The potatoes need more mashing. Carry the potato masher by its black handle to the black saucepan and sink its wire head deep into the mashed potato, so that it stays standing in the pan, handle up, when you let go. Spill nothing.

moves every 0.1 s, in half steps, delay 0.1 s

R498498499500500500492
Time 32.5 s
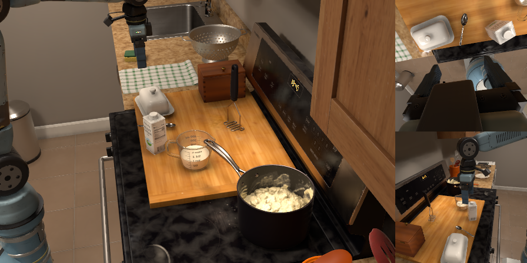C532 R447665626500600500519500402094e359588560

R506498499500504500500
R516496500500512500485
R530496501497520500500
R544498499497524500489
R560500499497526500500
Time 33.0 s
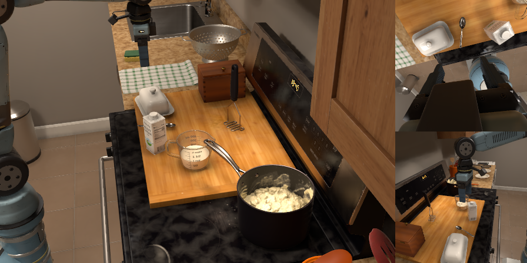C532 R453664626500600499507499400072e363589563

R571496498498528499492
R580496499497532498500
R582496499496534499500
R582498499497534500500
R584498497497536500500
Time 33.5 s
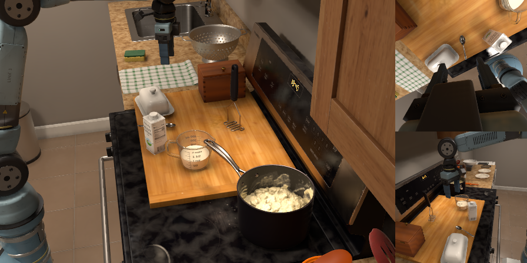C532 R471664626499600496481496402064e375593570

R582498499496536499500
R582498499496538499500
R581496498497538498500
R584496497497536498500
R582498499496536499500
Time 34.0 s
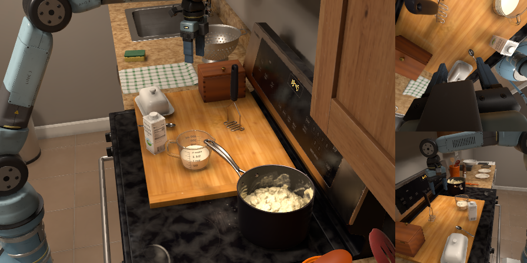C532 R494664626498600494449493414064e393601580

R582498499497534500500
R580496499498534499500
R578496498497532498500
R572498499496530499500
R564498500497526500500
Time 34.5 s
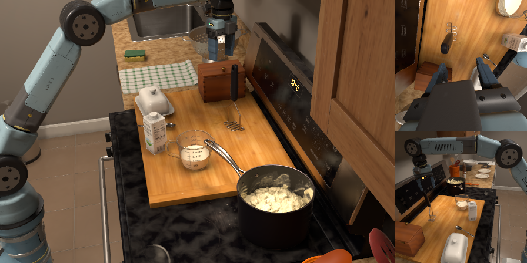C532 R515664626496600492425491434064e413616588

R547498499498524499500
R531496499498520499500
R517496501498514499500
hold
hold
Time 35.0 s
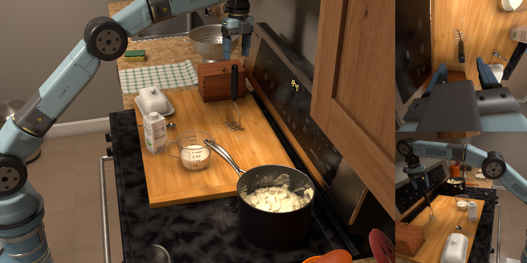C532 R525664626494599491415490449064e427629592

R498496499
hold
R498500499
R497510498
R494524495
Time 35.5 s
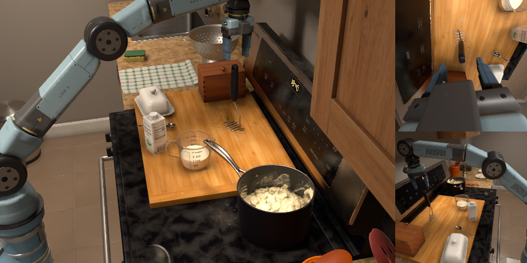C532 R525665625494599491415490449064e427630592

R493544492500502500500
R492556491
R493564492
R493562492500500500493
R495552493
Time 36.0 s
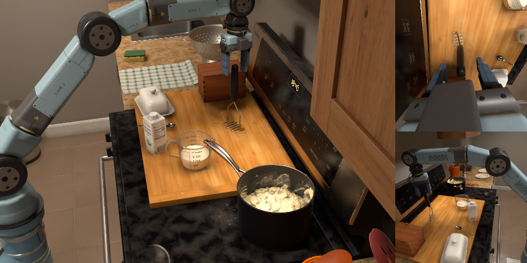C532 R524679623494599491414490450064e423625591

R495538496500502500483
R495530496
R497526498
R497512498
R498502499
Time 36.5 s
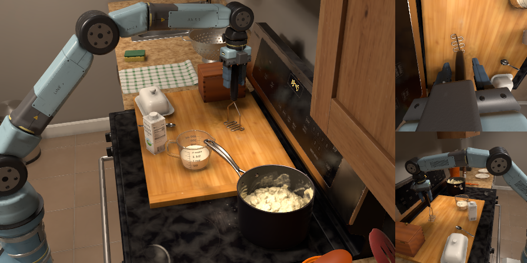C532 R523689623494599491414490450047e422624591

hold
R500496500501500498460
R498496499501500498460
R498496499500500500460
hold
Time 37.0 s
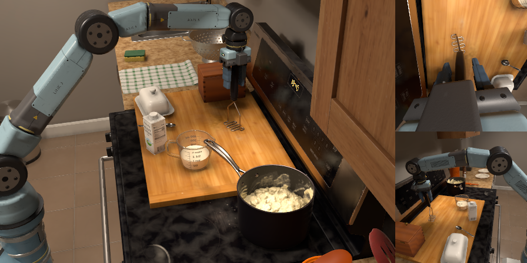C532 R523689622494599491414491450042e422624591

R497498500500500500463
R497496500
hold
hold
hold
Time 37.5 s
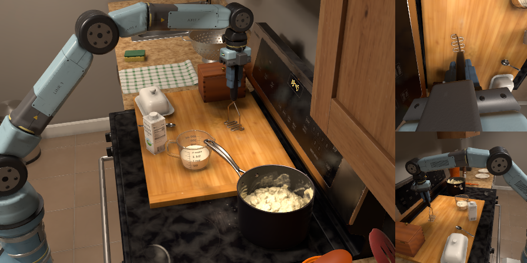C532 R523689623494599491414491450019e422624591

hold
hold
hold
R498494499
hold
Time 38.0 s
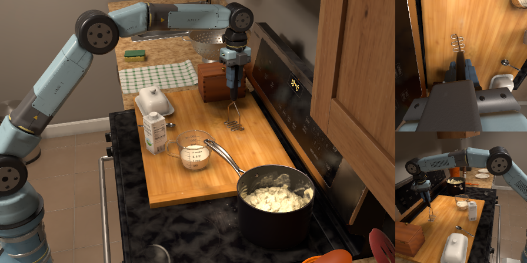C532 R523689623494599491414491450019e422624591

R497494500
R497494500
hold
hold
R498480499
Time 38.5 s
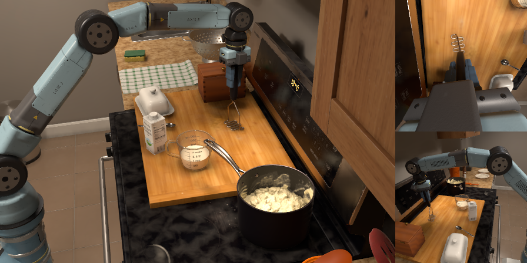C532 R523689623494599491414491450019e422624591

R498462499
R498436499
R497416498
R499398489
R499394479501500498500
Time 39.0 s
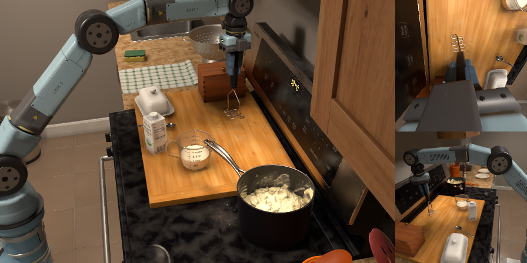C532 R523674622494599491414491450019e422623590

R501400460502500497500
R502408443502500497500
R505424423502500497500
R508444409501500496500
R512464398
